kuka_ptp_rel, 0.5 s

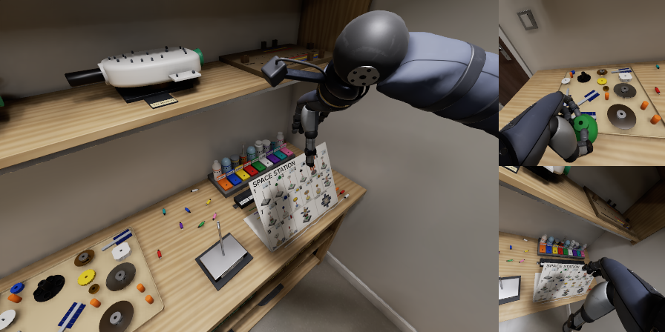R joints 106 42 -76 117 -104 97 -108, 492 -130 528, 0 0 -100, 100 0 0, 96, tips 15 -12 123, 21 106 124, 4 106 125, -13 107 122, -28 104 102. L joints -66 6 34 132 22 -31 57, 185 429 140, 38 -21 -90, -49 -87 0, 13, tips 18 -27 107, 17 -65 108, 6 -44 67, -9 -40 59, -21 -40 54. Torso joints 875. Base. Head -2 41. Camera 134 -4 775, 76 -3 -65, -3 -100 0

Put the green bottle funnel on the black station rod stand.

R: PTP_REL {A1 -0.17, A2 0.37, A3 -0.01, A4 0.17, A5 -0.08, A6 -0.20, A7 -0.14}
L: PTP_REL {A1 6.96, A2 9.83, A3 -2.52, A4 7.96, A5 17.76, A6 -12.76, A7 -25.70}
L: GRIP(0.0)
L: SET_middle({middle_x 0.0, middle_y -1.0, middle_z -1.4})
L: SET_ring({ring_x -0.9, ring_y -0.7, ring_z -1.3})
L: SET_little({little_x -0.1, little_y -0.3, little_z -1.0})
SET_torso({t1 0.9})
